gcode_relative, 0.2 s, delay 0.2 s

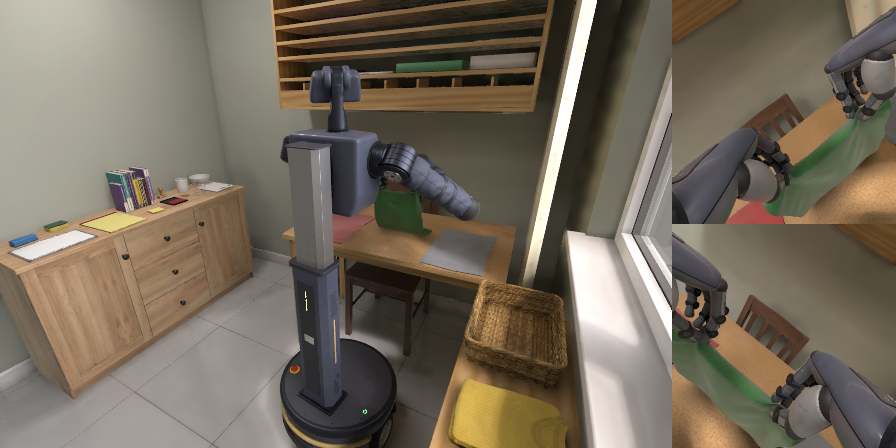R 553 -73 297, 15 17 -97, 94 29 19, 1, tips 16 30 124, 22 45 124, 4 47 125, -12 47 120, -28 49 109. L 519 74 302, 18 -14 -97, -98 9 -19, 0, tips 14 -49 121, 21 -55 125, 4 -62 125, -13 -62 121, -27 -58 109. Base. Camera -924 -710 788, 74 55 -39, 59 -81 -3

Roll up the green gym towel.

T1 G91 G1 X-21.1 Y-2.5 Z-19.1 A0.0 B0.8 C-0.1 S0.0
T2 G91 G1 X-20.8 Y-2.2 Z-19.9 A0.3 B1.2 C0.0 S0.0
